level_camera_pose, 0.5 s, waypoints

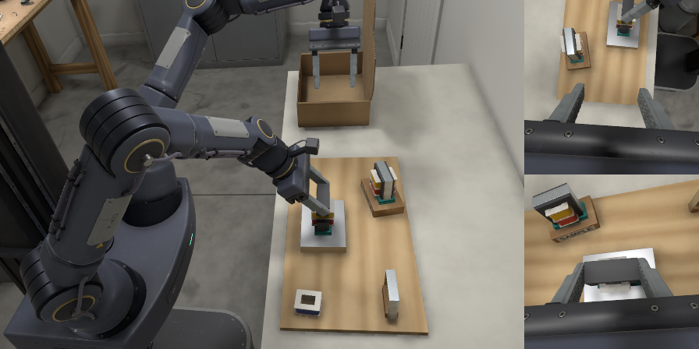R 54 726 696, 60 80 3, -10 12 -99, 65. L 104 584 915, -4 88 -47, -100 0 10, 68. Camera 850, -7 68 73, 99 11 0
R514682424560580503490512401065 L526646479496588453400500510068

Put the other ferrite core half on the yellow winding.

R514682424561579502490509401051
